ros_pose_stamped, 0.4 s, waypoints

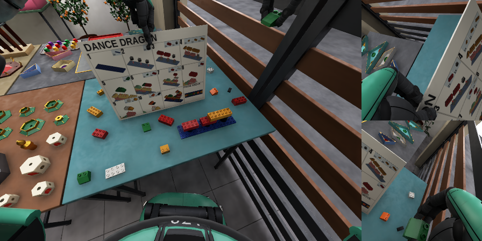R 544 -201 1132, 0 0 -100, 94 34 0, 26, tips 15 25 124, 23 66 125, 5 66 125, -10 43 56, -22 42 51. L 609 137 1055, -17 2 -99, -97 19 17, 0, tips 23 -38 125, 23 -51 126, 5 -42 119, -10 -43 56, -22 -42 51. Base. Head 3 44. Camera 160 4 1227, 57 4 -82, 5 -100 -1
right_pose: {position: {x: 0.5436, y: -0.2009, z: 1.1320}, orientation: {x: -0.575, y: -0.818, z: -0.002, w: 0.000}}
right_gripper: {position: 0.0258}
right_thumb: {thumb_x: 0.0147, thumb_y: 0.0253, thumb_z: 0.1242}
right_index: {index_x: 0.0234, index_y: 0.0659, index_z: 0.1254}
right_middle: {middle_x: 0.0053, middle_y: 0.0662, middle_z: 0.1251}
right_ring: {ring_x: -0.0100, ring_y: 0.0433, ring_z: 0.0556}
right_little: {little_x: -0.0219, little_y: 0.0416, little_z: 0.0507}
left_pose: {position: {x: 0.6088, y: 0.1371, z: 1.0547}, orientation: {x: 0.632, y: -0.770, z: -0.062, w: 0.060}}
left_gripper: {position: 0.0000}
left_thumb: {thumb_x: 0.0233, thumb_y: -0.0378, thumb_z: 0.1247}
left_index: {index_x: 0.0231, index_y: -0.0512, index_z: 0.1259}
left_middle: {middle_x: 0.0053, middle_y: -0.0419, middle_z: 0.1189}
left_ring: {ring_x: -0.0105, ring_y: -0.0434, ring_z: 0.0557}
left_little: {little_x: -0.0220, little_y: -0.0415, little_z: 0.0512}
base: {forward: 0.0000, left: 0.0000, turn_left: 0.000}
head: {pan: 0.052, tilt: 0.768}

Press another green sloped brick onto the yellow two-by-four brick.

right_pose: {position: {x: 0.5447, y: -0.2008, z: 1.1318}, orientation: {x: -0.575, y: -0.818, z: -0.001, w: 0.001}}
right_gripper: {position: 0.0107}
right_thumb: {thumb_x: 0.0175, thumb_y: 0.0534, thumb_z: 0.1151}
right_index: {index_x: 0.0217, index_y: 0.0512, index_z: 0.1212}
right_middle: {middle_x: 0.0049, middle_y: 0.0523, middle_z: 0.1191}
right_ring: {ring_x: -0.0101, ring_y: 0.0436, ring_z: 0.0555}
right_little: {little_x: -0.0211, little_y: 0.0408, little_z: 0.0514}
left_pose: {position: {x: 0.6419, y: 0.1489, z: 1.0285}, orientation: {x: 0.630, y: -0.772, z: -0.065, w: 0.058}}
left_thumb: {thumb_x: 0.0193, thumb_y: -0.0688, thumb_z: 0.1097}
left_index: {index_x: 0.0191, index_y: -0.0352, index_z: 0.1179}
left_middle: {middle_x: 0.0053, middle_y: -0.0389, middle_z: 0.1179}
left_ring: {ring_x: -0.0103, ring_y: -0.0429, ring_z: 0.0558}
left_little: {little_x: -0.0212, little_y: -0.0406, little_z: 0.0520}
base: {forward: -0.0001, left: 0.0000, turn_left: 0.000}
